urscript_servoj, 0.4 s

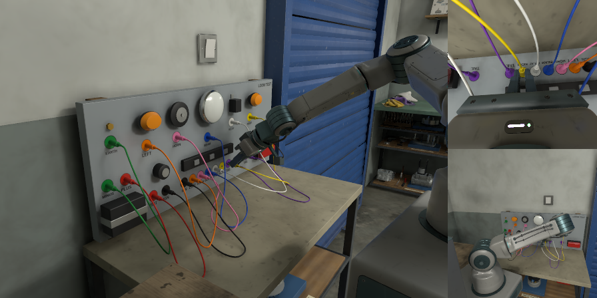R joints 57 72 63 105 52 -29 -110, 702 -100 109, 70 10 -71, -14 99 0, 10. Torso joints 565. Base. Camera 8 620 453, 69 -66 -29, -69 -72 0
servoj([1.0021, 1.2636, 1.0978, 1.8292, 0.9111, -0.5050, -1.9255])
rq_move(231)
set_torso([0.565])
set_base([0.000, 0.000, 0.0000])

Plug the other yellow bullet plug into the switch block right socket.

servoj([0.9486, 1.2974, 1.0677, 1.7501, 0.9112, -0.4837, -1.9365])
rq_move(255)
set_base([0.000, 0.000, 0.0003])
